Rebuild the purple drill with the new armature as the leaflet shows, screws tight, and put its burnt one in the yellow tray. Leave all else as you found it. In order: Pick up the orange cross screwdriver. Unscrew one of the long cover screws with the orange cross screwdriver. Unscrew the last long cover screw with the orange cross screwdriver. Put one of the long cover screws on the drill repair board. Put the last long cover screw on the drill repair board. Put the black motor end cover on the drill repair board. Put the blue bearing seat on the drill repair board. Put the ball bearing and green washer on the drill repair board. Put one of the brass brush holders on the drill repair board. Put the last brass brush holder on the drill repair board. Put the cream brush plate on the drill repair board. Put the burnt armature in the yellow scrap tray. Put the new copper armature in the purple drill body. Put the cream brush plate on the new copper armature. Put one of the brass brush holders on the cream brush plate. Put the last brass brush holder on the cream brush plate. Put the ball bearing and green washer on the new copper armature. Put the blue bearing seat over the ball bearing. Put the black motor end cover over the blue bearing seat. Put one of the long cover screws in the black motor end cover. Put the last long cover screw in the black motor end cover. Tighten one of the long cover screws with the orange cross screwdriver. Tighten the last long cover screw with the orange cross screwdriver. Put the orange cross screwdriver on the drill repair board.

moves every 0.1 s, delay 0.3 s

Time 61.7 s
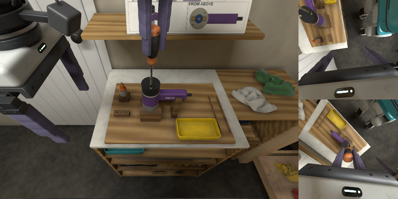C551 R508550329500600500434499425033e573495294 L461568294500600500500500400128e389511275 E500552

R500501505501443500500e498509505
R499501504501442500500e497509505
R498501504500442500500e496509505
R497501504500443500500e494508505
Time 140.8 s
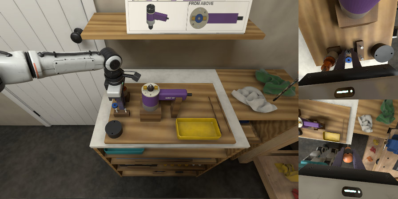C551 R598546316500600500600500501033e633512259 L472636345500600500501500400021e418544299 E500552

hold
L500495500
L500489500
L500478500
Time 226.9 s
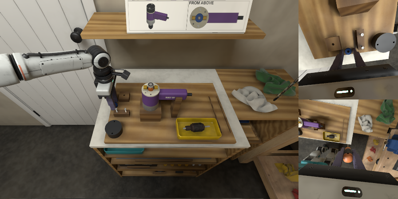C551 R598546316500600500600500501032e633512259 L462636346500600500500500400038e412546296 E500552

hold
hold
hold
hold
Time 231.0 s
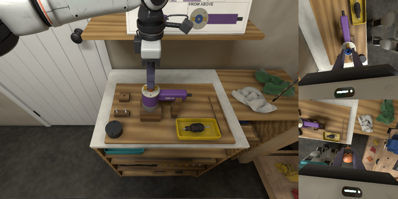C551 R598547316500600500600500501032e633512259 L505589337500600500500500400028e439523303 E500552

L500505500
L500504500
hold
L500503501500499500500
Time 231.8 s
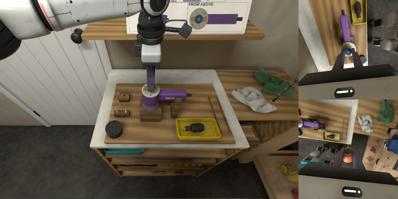C551 R598547316500600500600500501032e633512259 L505591337500600500501500400028e438524303 E500552

hold
L500500500
hold
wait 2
L500501500500500500510
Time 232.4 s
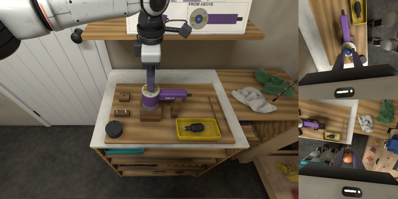C551 R598547316500600500600500501032e633512259 L505591337500600500501500400028e438524303 E500552

hold
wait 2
L500498500
L500493500
L496489498500500500540
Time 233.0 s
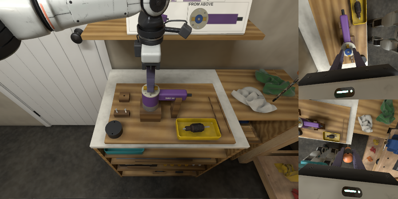C551 R598547316500600500600500501032e633512259 L505591337500600500501500400038e438524303 E500552

L487488492500500500540
L476490486500500500524
L466497480
L462506477e456501489
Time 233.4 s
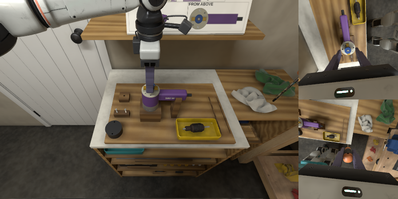C551 R598547316500600500600500501032e633512259 L503587335500600500501500400078e435522303 E500552

L462517477e459505488
L464524479
L466529480
L468533481
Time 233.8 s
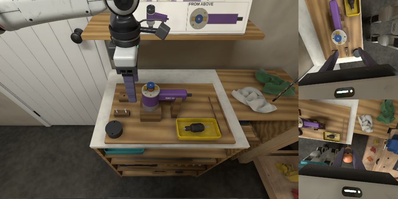C551 R598547316500600500600500501032e633512259 L487590326500600501501501400083e417523298 E500552

L470535482
L475537485
L483541489e485518491
L490541494e495517496
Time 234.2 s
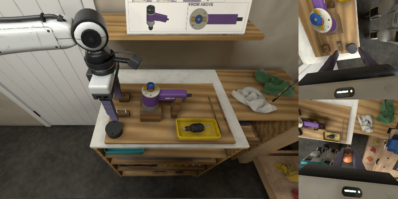C551 R598547316500600500600500501032e633512259 L473604317500600500501500400083e402531291 E500552

L496535498e499515499
L499527500e502512501
L500518500e502508501
L500511500e500505500
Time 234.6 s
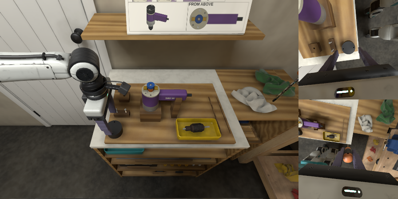C551 R598547316500600500600500501032e633512259 L467622314500600500501500400083e399539289 E500552

hold
hold
hold
hold
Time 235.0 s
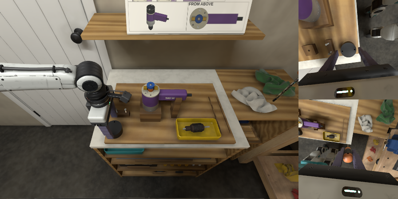C551 R598547316500600500600500501032e633512259 L467627314500600500501500400083e399541289 E500552

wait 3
L500504500
L500509500
L501511499
L500512499
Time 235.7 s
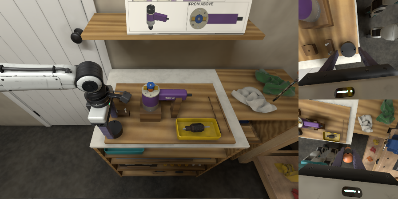C551 R598547316500600500600500501032e633512259 L467627314500600500501500400083e399541289 E500552

L500512500
L500509500
L500505500
hold
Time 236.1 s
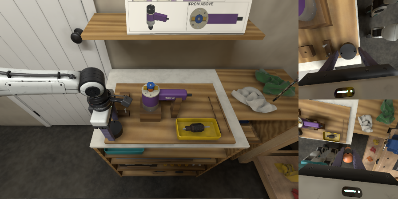C551 R598547316500600500600500501032e633512259 L468632314500600500501500400083e400544289 E500552

hold
L500500500500500500477
hold
hold
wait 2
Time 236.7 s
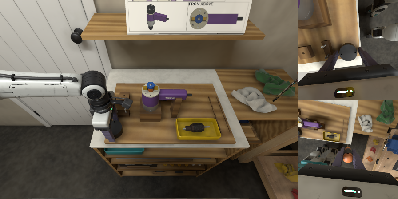C551 R598547316500600500600500501032e633512259 L468634314500600500501500400083e400544289 E500552

hold
hold
L500500500500500500490
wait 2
L500492500
L500483500
L500472500
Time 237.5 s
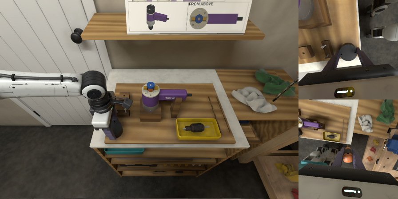C551 R598547316500600500600500501032e633512259 L468634314500600500501500400067e400544289 E500552

L500462500
L503454502500500500500e499476501
L508450505e504473503
L515451508
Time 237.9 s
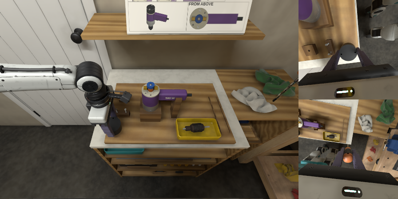C551 R598547316500600500600500501032e633512259 L468622314500600500501500400067e399539289 E500552

L522455512
L526457516
L528460517
L533466520
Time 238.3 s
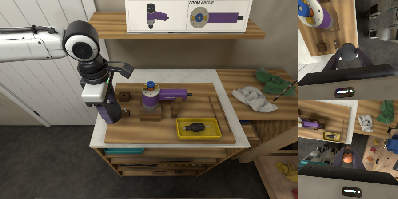C551 R598546316500600500600500501032e633512259 L474599317500600500501500400067e404528292 E500552

L537473523501499500500e539484514
L541484525e546488514
L543495525e547496512
L536503521
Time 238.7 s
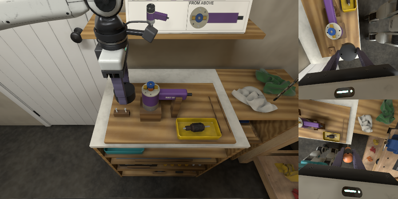C551 R598546316500600500600500501032e633512259 L488584326500600500502500400067e419521298 E500552

L527507517
L514511510
L504511503
L500507501
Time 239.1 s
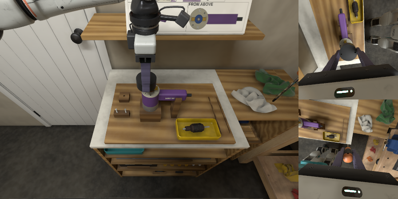C551 R598547316500600500600500501032e633512259 L504584336500600500502500400067e437521303 E500552

L499503500
hold
hold
hold
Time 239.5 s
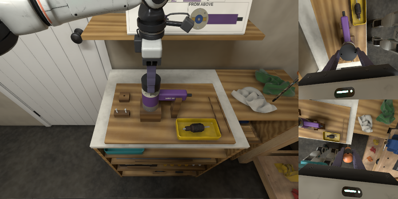C551 R598547316500600500600500501032e633512259 L505588337500600501502501400067e438523303 E500552

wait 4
L500501500
L500503500
L500505499
L500505500
L500505500
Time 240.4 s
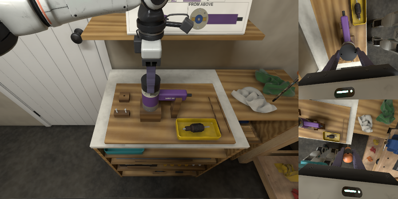C551 R598547316500600500600500501032e633512259 L505588337500600500502500400067e438523303 E500552

L500505500
L500505500
L500504500
L500504500
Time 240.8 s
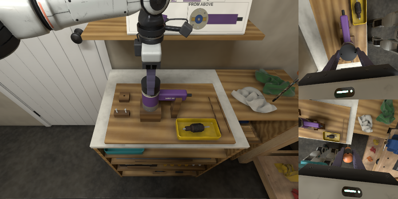C551 R598547316500600500600500501032e633512259 L505591337500600500502500400067e438524303 E500552

L500505500
L500504500
hold
hold
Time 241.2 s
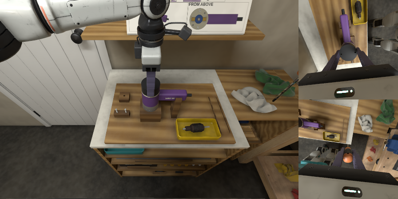C551 R598547316500600500600500501032e633512259 L505592337500600500502500400067e438525303 E500552

L500500500
hold
hold
hold
L500500500500500500515
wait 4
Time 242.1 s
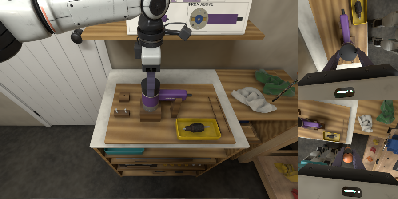C551 R598547316500600500600500501032e633512259 L505592337500600500502500400067e438525303 E500552

hold
L500498500
L500493500
L499487500
L494481499
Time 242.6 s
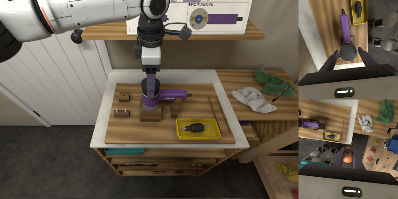C551 R598547316500600500600500501032e633512259 L505592337500600500502500400082e438525303 E500552

L484480499500500500460
L469489498500500500460
L458504496499500500460
L458520496e462508492
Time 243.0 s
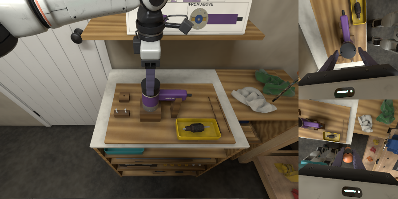C551 R598547316500600500600500501032e633512259 L503586336500600501502501400082e435522302 E500552

L464532497
L474541498500500501460
L482546499500500500474
L487548499
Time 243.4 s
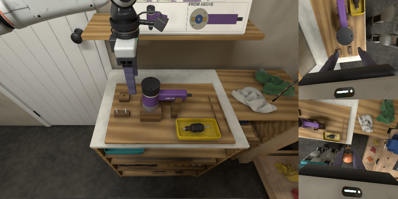C551 R598547316500600500600500501032e633512259 L486590335501600500502500400057e419526299 E500552

L491545499e494518498
L496539499
L499529500
L500519500
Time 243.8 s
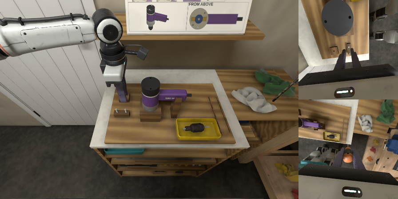C551 R598547316500600500600500501032e633512259 L479610334500600500502500400020e413535297 E500552

L500511500
L500505500
hold
hold
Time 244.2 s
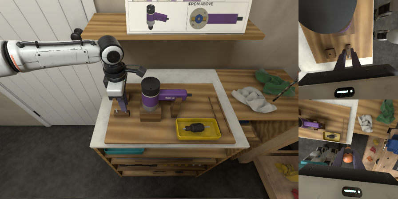C551 R598547316500600500600500501032e633512259 L478622334500600500502500400020e414540297 E500552

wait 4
L500503500
L500506500
L500508500
L500507500
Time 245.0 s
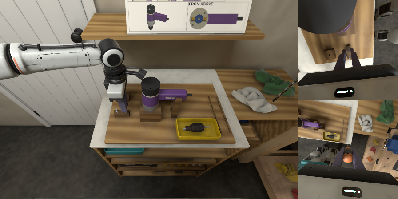C551 R598547316500600500600500501032e633512259 L478623334500600500502500400020e414540297 E500552

L500504500
hold
hold
L500500500500501500480
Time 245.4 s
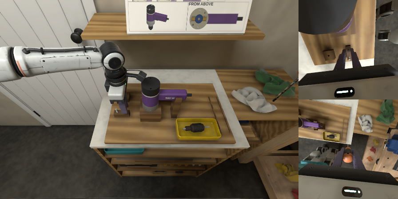C551 R598547316500600500600500501032e633512259 L478626334500600500502500400020e414542297 E500552

hold
hold
hold
hold
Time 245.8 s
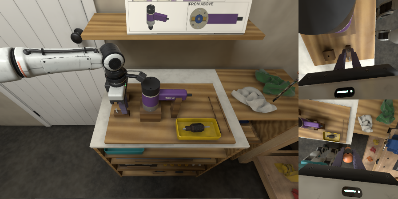C551 R598547316500600500600500501032e633512259 L478626334500600500501500400015e414542297 E500552

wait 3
L500494500
L500486500
L500475500
L501467500
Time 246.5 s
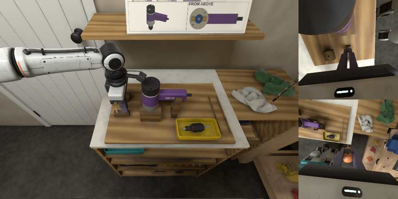C551 R598547316500600500600500501032e633512259 L478625334500600500501500400008e414541297 E500552

Re500499500 L503460500e501478501
L505454500
L508452500
L511453501
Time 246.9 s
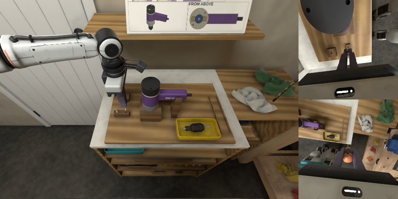C551 R598547316500600500600500501032e633512259 L478611334501600500501500400008e413535297 E500552

L512454501
L512454501e514476502
L516456499e518475502
L523461497
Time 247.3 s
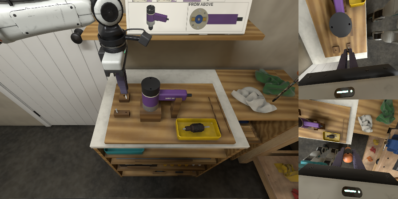C551 R598547316500600500600500501032e633512259 L483590334501600500501500400008e417525298 E500552

L532475494
L539489492
L536498491
L528502493
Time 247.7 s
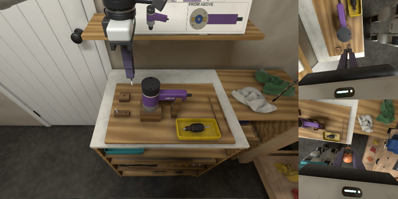C551 R598547316500600500600500501032e633512259 L493573333500600500501500400008e427516300 E500552

L515506496
L505509499
L500506500
L499502500
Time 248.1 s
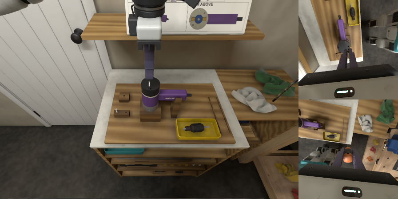C551 R598547316500600500600500501032e633512259 L505574330500600500501500400008e437516302 E500552

hold
hold
hold
hold
hold
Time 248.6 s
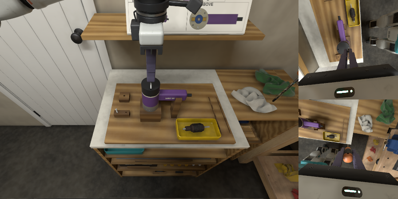C551 R598547316500600500600500501032e633512259 L505575330500600500501500400008e436517302 E500552

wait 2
L499502500
L499504500e500498500
L500505500
L501505500
L500506500
L500506500
L500505500
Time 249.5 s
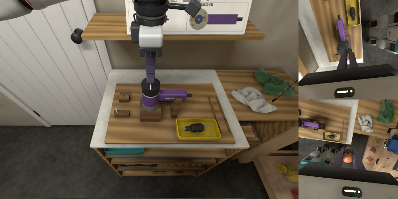C551 R598547316500600500600500501032e633512259 L505577330500600500501500400008e436517302 E500552

L500505500
L500505500
L500505500
L500506500
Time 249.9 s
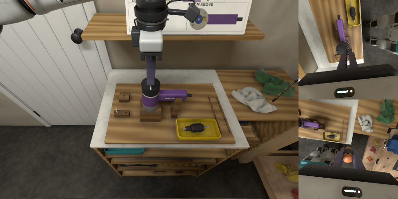C551 R598547316500600500600500501032e633512259 L505580330500600500501500400008e436519302 E500552

L500506500
L499506500
L499505500
L500505500
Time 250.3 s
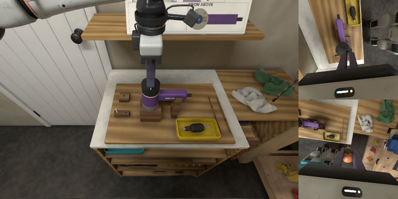C551 R598547316500600500600500501032e633512259 L505582330500600500501500400008e436520302 E500552

L500506500
L500506500
L500505500
L501505500
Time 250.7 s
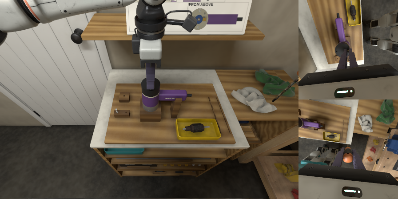C551 R598547316500600500600500501032e633512259 L505585330500600500501500400008e435522302 E500552

L501505500
L500504500
L500500500
hold
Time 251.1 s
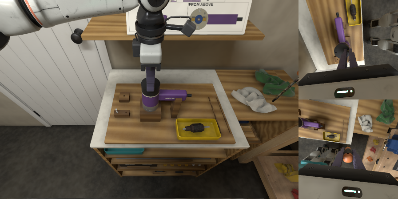C551 R598547316500600500600500501032e633512259 L505587330500600500501500400008e436523303 E500552

hold
hold
hold
hold
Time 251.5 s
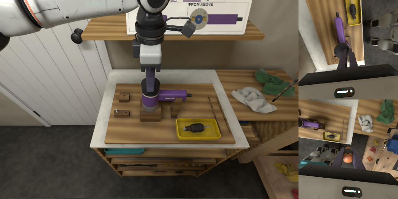C551 R598547316500600500600500501032e633512259 L505587330500600500501500400008e435523303 E500552

L501500501500500500512
hold
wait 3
L499495499
L498489500
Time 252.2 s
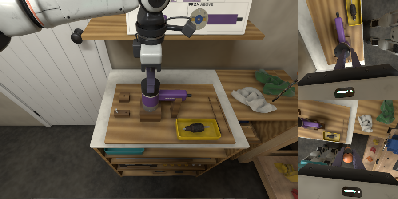C551 R598547316500600500600500501032e633512259 L505587330500600500501500400020e436523303 E500552

L488488504
L473492508
L461500510
L455508511
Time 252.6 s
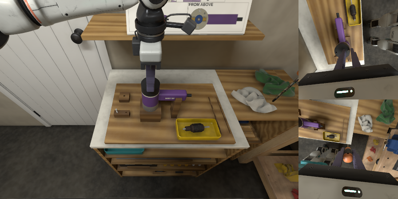C551 R598547316500600500600500501032e633512259 L505584331500600500501500400020e434521302 E500552

L457520507e465509491
L463532503e470511491
L467538500e475516492
L470540498500499501500
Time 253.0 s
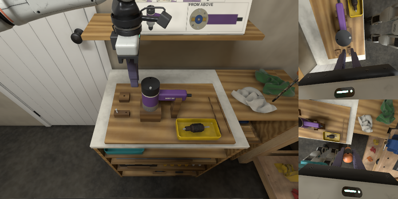C551 R598547316500600500600500501032e633512259 L487585335501600500501500400020e419524299 E500552

L474543498
L479544499
L487541499
L495535500
